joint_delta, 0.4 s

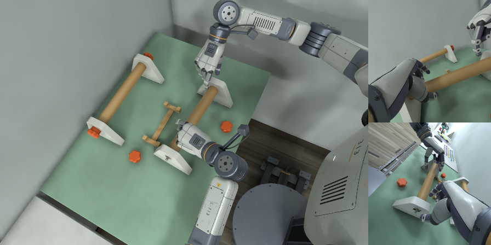R joints 46 47 -34 91 96 -89 -54, 521 -240 929, -7 6 -100, 8 100 5, 39, tips 15 9 125, 15 82 126, 7 44 68, -10 40 61, -22 39 56. L joints 43 26 -75 122 -13 -75 87, 510 -33 913, 45 -33 -83, -88 1 -48, 40, tips 14 -9 124, 15 -83 125, 7 -44 69, -9 -40 60, -21 -39 56. Torso joints 682. Base. Camera 330 239 1653, 25 -35 -90, -88 -48 -5

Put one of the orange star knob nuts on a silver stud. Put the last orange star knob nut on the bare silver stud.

R426553529697403612783502t500500500i500502500m500500505r500500503l500500503 L597451617394803360412500t501499500i500499500m500500505r499500505l501500503 B500500500
